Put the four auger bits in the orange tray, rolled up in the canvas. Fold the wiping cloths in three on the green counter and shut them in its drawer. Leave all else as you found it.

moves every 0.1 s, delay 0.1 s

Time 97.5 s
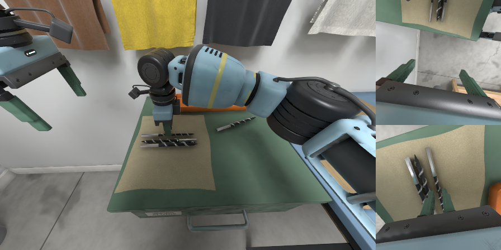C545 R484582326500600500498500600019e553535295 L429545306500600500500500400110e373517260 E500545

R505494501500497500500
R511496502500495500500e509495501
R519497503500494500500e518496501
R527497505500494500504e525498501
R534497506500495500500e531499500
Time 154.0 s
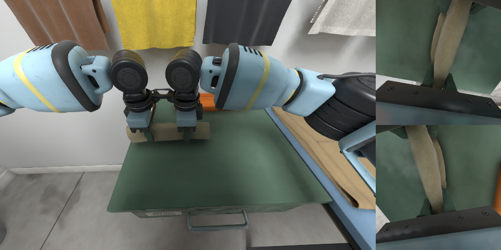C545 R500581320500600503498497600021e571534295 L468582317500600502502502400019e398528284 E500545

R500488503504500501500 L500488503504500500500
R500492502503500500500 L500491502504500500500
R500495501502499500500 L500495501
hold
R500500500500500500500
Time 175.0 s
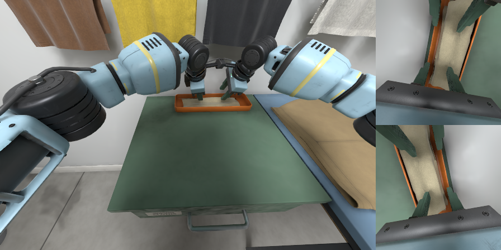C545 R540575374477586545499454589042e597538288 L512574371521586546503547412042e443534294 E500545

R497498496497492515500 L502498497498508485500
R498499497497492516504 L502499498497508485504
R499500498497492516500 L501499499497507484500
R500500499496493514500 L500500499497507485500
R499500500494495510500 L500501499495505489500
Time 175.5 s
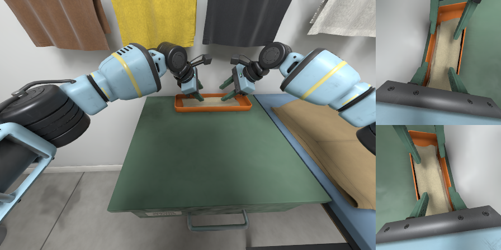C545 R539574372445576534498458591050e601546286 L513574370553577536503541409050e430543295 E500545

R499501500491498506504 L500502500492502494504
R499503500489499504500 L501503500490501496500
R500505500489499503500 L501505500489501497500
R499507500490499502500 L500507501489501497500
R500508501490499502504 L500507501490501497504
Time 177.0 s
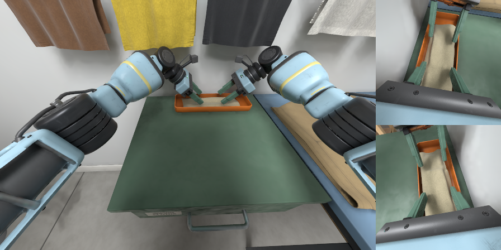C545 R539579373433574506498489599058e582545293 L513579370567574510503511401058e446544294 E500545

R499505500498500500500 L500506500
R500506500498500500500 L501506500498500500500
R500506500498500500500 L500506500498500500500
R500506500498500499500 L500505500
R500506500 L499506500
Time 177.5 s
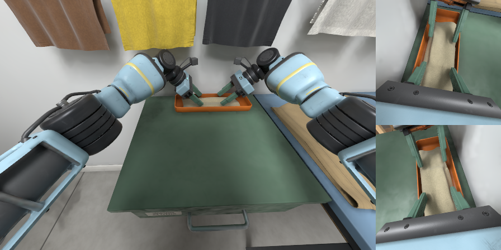C545 R539582373433574504498493600058e578545294 L513582370567574507502508400058e449544294 E500545

R500500500500500500500 L500500500
hold
hold
hold
hold
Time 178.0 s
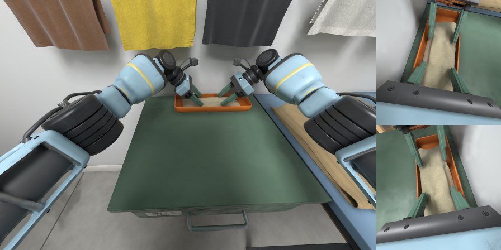C545 R539582373433574503498493600058e579545294 L513582370567574507502508400058e449544294 E500545

hold
R500500501500500500495 L499500500500500500496
R500498502501501500500 L498499501
R501496502502501500497 L497498502501500500495
R503497502502500500500 L498497502502501499500
R502499502502500500500 L497499502502501499500
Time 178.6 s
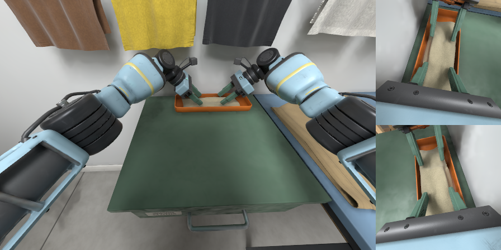C545 R539581373433574505499492600050e580545294 L512581371567574508502509400050e449544294 E500545

R500500502502500500500 L498501502
R501502501 L498502502
R500504501 L500503501
R500505501500500500497 L499504501
R500506501 L499505501
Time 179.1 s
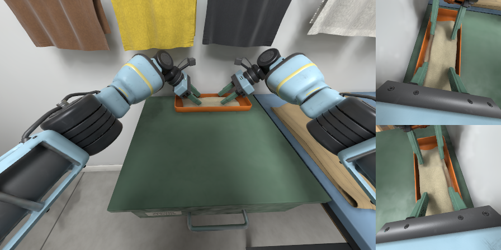C545 R540581374433574507498490599049e580546294 L511582372568573508502510401050e449544294 E500545

R500507501 L500506501
R500501501500500500500 L500501501
hold
hold
hold
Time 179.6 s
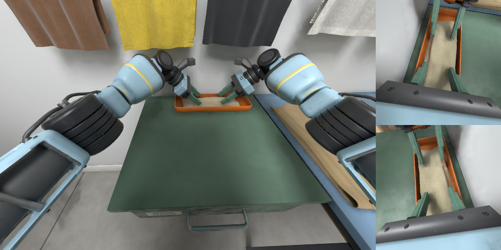C545 R539581374433574506498490599047e579545294 L511582371568573508502510400050e449544294 E500545

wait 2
R500501501
R500500501500500499500 L500499500501499501500
R500498500500500499508 L501497499501499502505
R500498499 L501497499
R501499499499500500514 L502498498499500500507
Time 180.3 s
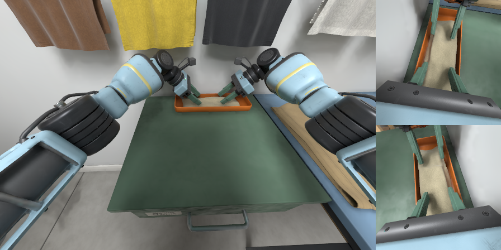C545 R539581374433574506498490599047e580545294 L511581371566574509502510401055e447545294 E500545

R501500498
R499500498499500500521 L500501498499500500506
R500501498498500500500 L500501498498500500500
R500501498 L500501498
R500501499499500500500 L500501499499500500500
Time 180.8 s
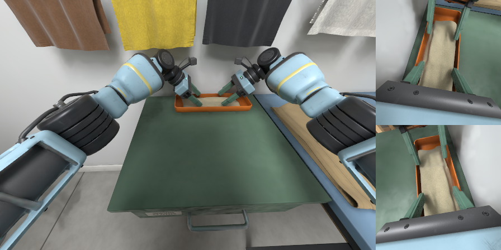C545 R540581373433574505498492600068e579545294 L511581370566574508502508400068e447545294 E500545

hold
R500502500 L500502500
R500503500 L500502500
R500503500 L500503500
R500503500 L500504500
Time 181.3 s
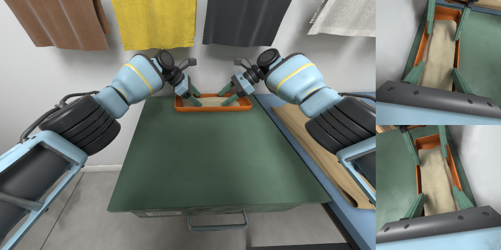C545 R540582373433574504498493600068e579546294 L511582370567574507502508400068e447545294 E500545

R500504500 L500505500
R500505500 L500506501
R500506501 L500507501
R500506501 L501504501
R500507501 L500503501
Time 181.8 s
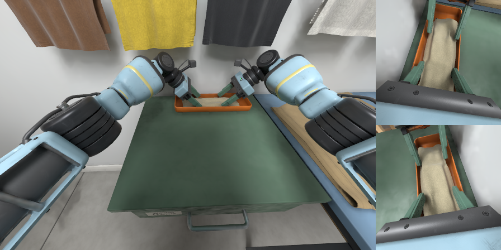C545 R540583373433574504498493600068e579546294 L511583370567574507502507400068e448546294 E500545

R500507501 L500503501
R500508502 L500504501
R500509502 L500504501
R500501500500500500500 L500500501
hold
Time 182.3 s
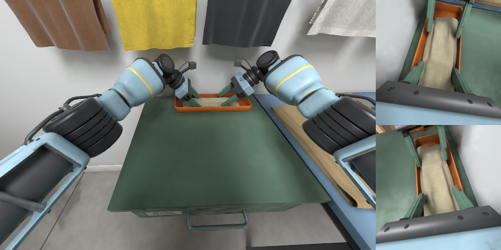C545 R540583373433574504498494600068e578546295 L511585370567574507502508400068e448546294 E500545

R500501500501500499500
R500501500
hold
L500500500
hold
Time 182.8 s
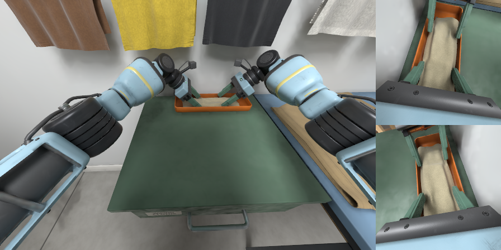C545 R540583372433574504498494600068e580546294 L511584370566574507502508400068e448546294 E500545

R500501500 L500501500500500500497
R500500500
R500499500 L501502501500500500495
R500499500501499500500 L501502502
R500499500 L501503502499500500497
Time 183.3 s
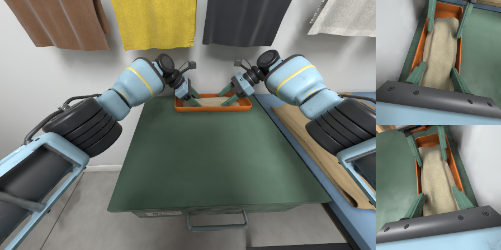C545 R540582372433574504498493600068e580546294 L512585370567574507502507400062e449546294 E500545

hold
hold
R499501500 L500503501500500500500
hold
R501502501
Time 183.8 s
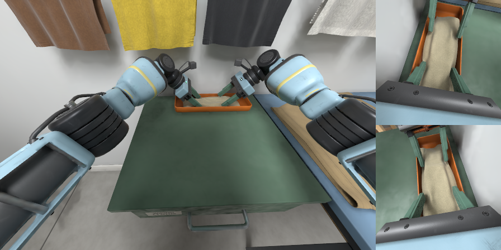C545 R539582372433574504497493600068e581547294 L512585371567574507502507400060e453544293 E500545

R500503501
R500504501
R500505501
R500507501
R500509501
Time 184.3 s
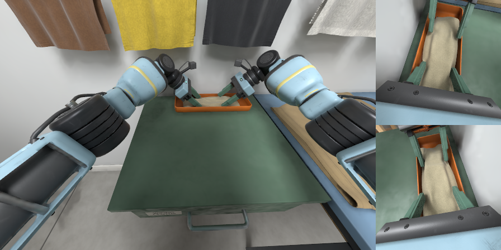C545 R540582372433574504497493600068e580546294 L512585371567574507502507400060e453544294 E500545

R500511502
R500501501500500500500 L500501501500500500500
hold
R500501501501500499500
hold
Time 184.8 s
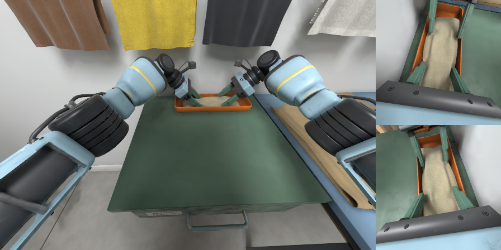C545 R540583372432574503497494600068e580546294 L512585371567574507502507400060e452544293 E500545

hold
hold
R500502501500500500497
R500501502
R500501502501501499497
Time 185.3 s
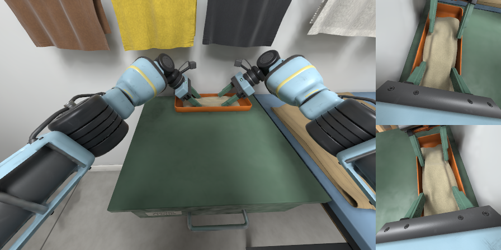C545 R540583372433574503497493600065e579546294 L512585371567574507502507400060e452544294 E500545

R500501502
R501501502500500500497
R500501503500500500500
hold
hold
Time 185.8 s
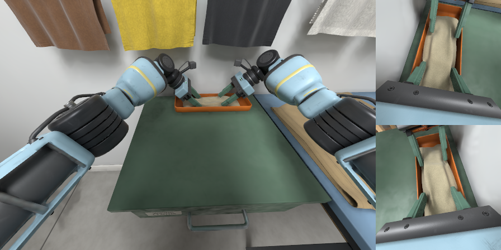C545 R540582373433574504498493600059e579546294 L512585371567574507502507400060e452544294 E500545

R499502501
R499503501
R499504501
R500505501
R500507502
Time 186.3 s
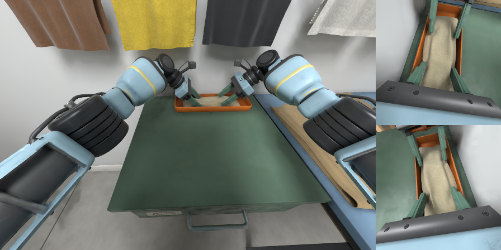C545 R540583373433574504498493600059e579546294 L512585371567574507502507400060e452544294 E500545

R500509502
R500501501500500500500 L500501501
hold
hold
R500501501
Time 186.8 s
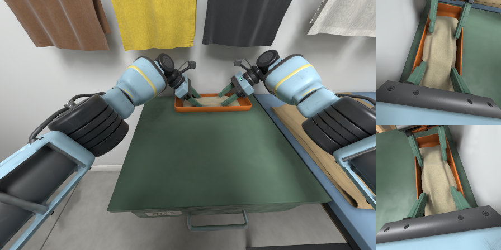C545 R540582373433574504498493600059e578546294 L512584371567574507502507400060e452544293 E500545

hold
hold
L500501500500500500496
R500500501
R500500502 L500502500500500500495
R499499502
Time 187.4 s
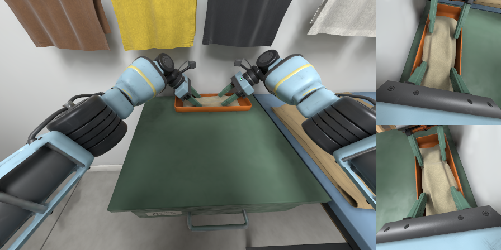C545 R540582373433574504498493600059e578546294 L512584371567574507502508400054e452545294 E500545

L500503501499499500495
hold
L500504500499500501496
hold
L500504501499500501495
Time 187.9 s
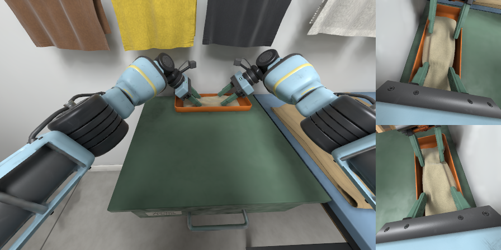C545 R539582374433574504498493600059e577545295 L512584371567574507502508400048e453544294 E500545

Le505498498
L500504500499499501494e497503501
Le495504500
L500501501500500500500
hold
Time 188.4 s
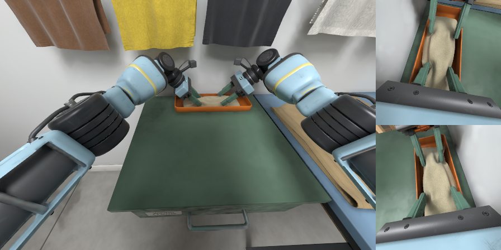C545 R539582374433574504498493600059e577545295 L512584371567574507502508400042e454543293 E500545

hold
hold
hold
R500501500
Le500501501
hold
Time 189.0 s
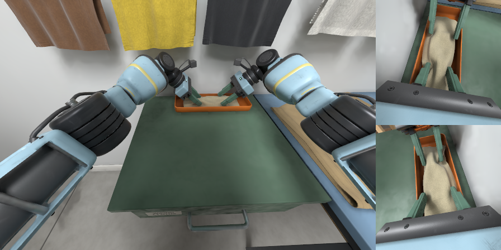C545 R539582373433574504498493600059e577546295 L512583371567574507502508400040e454543293 E500545

R500502501
R500504501
R500505501
R500506501
R500501501 L500501501500500500500
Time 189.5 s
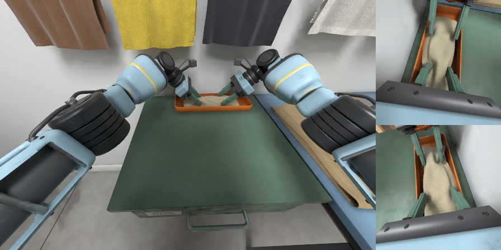C545 R539582374433574504498493600059e577545295 L512583371567574507502508400040e454543293 E500545

hold
hold
R500501500
hold
hold
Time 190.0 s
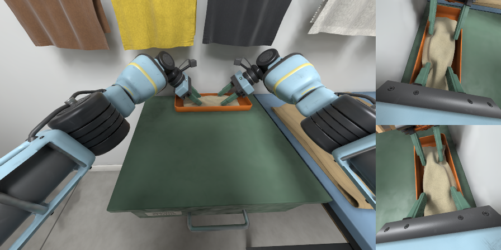C545 R539582373433574504498493600059e577545294 L512583371567574507501508400040e454543293 E500545

hold
R500501501500500500490 L500501500500500500495
R500501501500500500490
hold
hold
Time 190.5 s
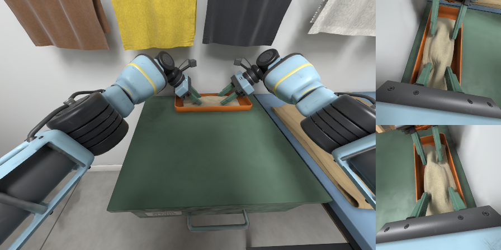C545 R539582373433574504498493600049e577545295 L512583371567574507501508400035e453543293 E500545

R500501500500500500493 L500501500500500500495
hold
hold
hold
R500501501500500500492 L500501500499500500495
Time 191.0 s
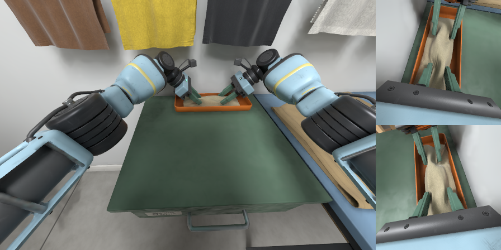C545 R539582373433574504498493600042e577545294 L512583371567574507501509400030e452543294 E500545

hold
L501501501
hold
hold
R499501500500500500493 L500501501500500501496
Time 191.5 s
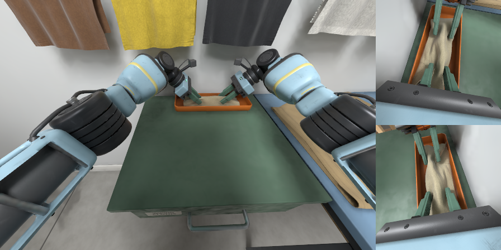C545 R539582374433574504498493600035e576545295 L512583371567574507501508400025e455542293 E500545

Le496501500
Le494503501
Le497502500
Le500500499
Le500500499
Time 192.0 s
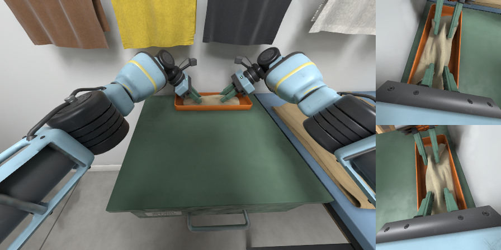C545 R539580373433574505498492600028e578545294 L512582371567574506501508400022e454542293 E500545

R500503499499500499490e496497501 L500501501500499500494e500500500
hold
hold
L501502501501500500500
R500503500500499500492 L501502502501500500495
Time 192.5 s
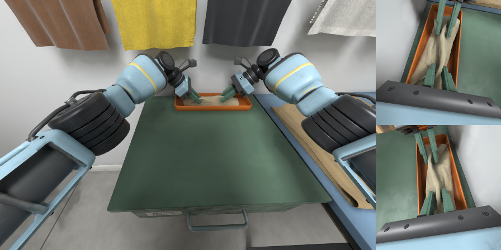C545 R539581374433574505499493600019e577545295 L512583371567574507502508400016e454543293 E500545

hold
hold
R499504499498500500493 L500502502500500500494
R499504499498500500493 L500502502500500500494
R500505500499500499500 Le500501499
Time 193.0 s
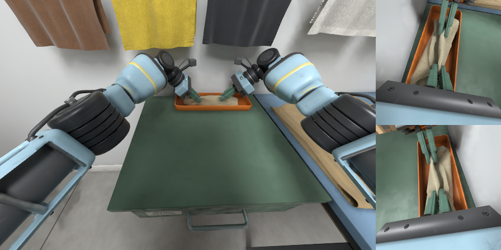C545 R539581374432574504498493600006e577545295 L512582371568573507501508400007e455542293 E500545

hold
hold
hold
hold
hold
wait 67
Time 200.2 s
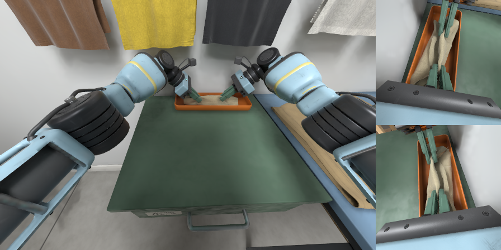C545 R539581374433574504498492600006e577545295 L512582371568573507501508400007e454542293 E500545

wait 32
R500503500501500500500 L500502501502499501500
R500502499503500500500 L501500500503499501500
R500500499504500499500 L500498499504500501500
R500498498504500500500 L501496499504500501500
R500497498504500500500 L500495498504500500500
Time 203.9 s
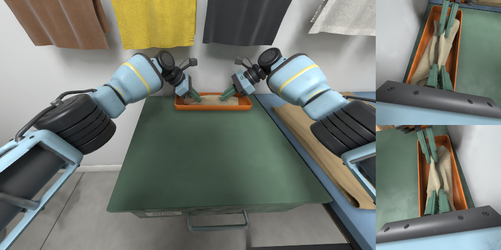C545 R539580373433574508498487599006e584548292 L512581371566574511502514401007e443544295 E500545

R500495498505500500500 L500495498504499500500e484506501
R500494499505500500500 L500494498504499500500
R501494498504500500500 L501493497505500500500
R500494498504500501500 L500493497505501500500
R500494497505500501500 L500494497505500500500
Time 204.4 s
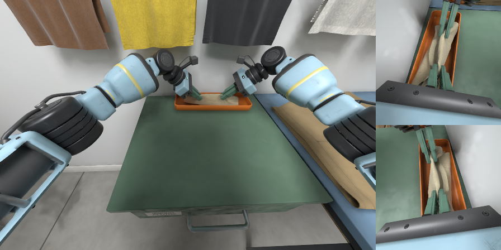C545 R539578372433573514498479598006e592549290 L512578369566573518502522402007e435546295 E500545

R500495498505500500500 L500494498505500500500
R501496498504500500490 L500496498504500499500
L499498499
R500500500501500500500 L500500499501500500500
hold
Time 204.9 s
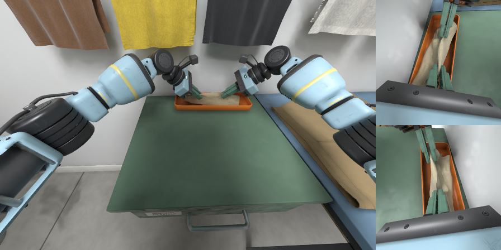C545 R539576371433572518498474596002e595550288 L512576369566572522502527404007e431547295 E500545

hold
hold
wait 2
R500503502497500500500 L500502502498500500500
R500505504494500500500 L499504503496500500500
R500505504493500500500 L499505504496500500500
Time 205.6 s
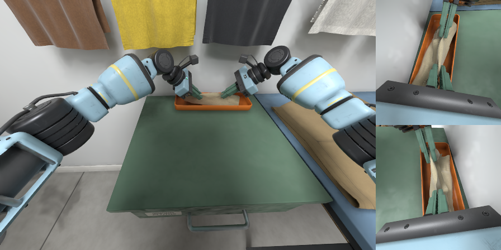C545 R539576371433572517498475597002e594550289 L512577369566572522502527404007e432547295 E500545

R500503503494500500513 L499505503496500500500
R500501501495500500500 L500504502496500500500
R500501501497500500529 L500504501496500500500
R500502501497500500500 L500503501497500500500
R500502501497500499517 L500503501
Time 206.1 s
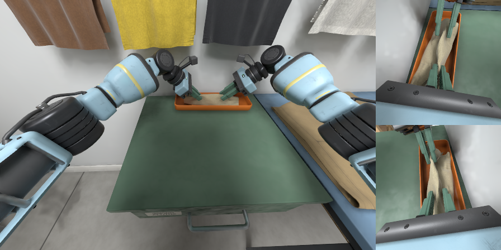C545 R539578373432573510498485599031e586547292 L512579370566573516502519402007e438546295 E500545

R499501500497500499500 L500502501499500500500
R500500500497500500517 L500503501498500500500
R500500500497500500500 L500502501
R500500500497500500500 L500501501499500500500
L500500500499500500500
